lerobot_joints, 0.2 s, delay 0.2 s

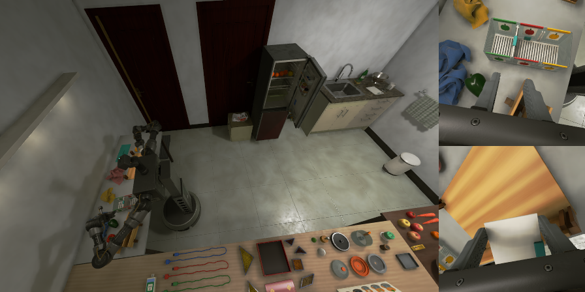R joints 80 105 -89 108 -70 18 -53, 288 -583 162, 17 32 -93, -49 -79 -36, 76. L joints 85 54 -67 134 -72 9 -95, 423 186 274, 11 -53 -84, -99 -5 -9, 36. Torso joints 769. Base. Camera -473 749 1702, -11 -60 -79, -98 21 -3
{"right_j1.pos": 80.5, "right_j2.pos": 104.6, "right_j3.pos": -88.8, "right_j4.pos": 108.3, "right_j5.pos": -70.0, "right_j6.pos": 17.6, "right_j7.pos": -53.0, "right_grip.pos": 69, "left_j1.pos": 84.7, "left_j2.pos": 54.3, "left_j3.pos": -67.1, "left_j4.pos": 134.1, "left_j5.pos": -72.2, "left_j6.pos": 9.4, "left_j7.pos": -95.0, "left_grip.pos": 33, "t1.pos": 769.2, "forward.pos": 0.0, "left.pos": 0.0, "turn_left.pos": 0.0}

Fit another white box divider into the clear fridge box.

{"right_j1.pos": 84.1, "right_j2.pos": 98.7, "right_j3.pos": -87.7, "right_j4.pos": 112.9, "right_j5.pos": -72.5, "right_j6.pos": 26.4, "right_j7.pos": -29.5, "right_grip.pos": 60, "left_j1.pos": 97.2, "left_j2.pos": 42.4, "left_j3.pos": -77.5, "left_j4.pos": 133.2, "left_j5.pos": -73.2, "left_j6.pos": 10.3, "left_j7.pos": -91.8, "left_grip.pos": 33, "t1.pos": 769.2, "forward.pos": 0.1, "left.pos": 0.0, "turn_left.pos": 0.0}
